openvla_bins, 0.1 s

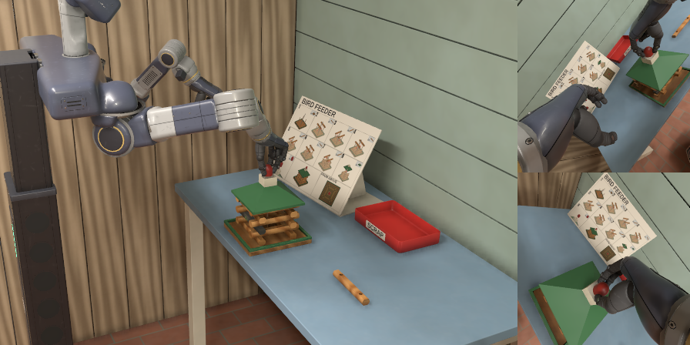R 26 -9 2034, -1 92 39, 59 -31 75, 19, tips 15 29 124, 23 63 126, 5 62 125, -10 42 56, -22 41 51. L -146 -160 2169, -1 92 40, -100 2 -7, 60, tips 15 -9 125, 24 -84 126, 6 -85 125, -10 -40 66, -21 -39 60. Base. Camera 1021, 1 -92 -40

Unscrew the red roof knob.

128 128 128 129 105 118 11 127 125 130 128 129 129 128 129 129 128 128 128 128 128 128 128 128 128 128 128 128 160 128 128 128 128 128 128 128 128 128 128 128 128 128 128 128 128 128 128
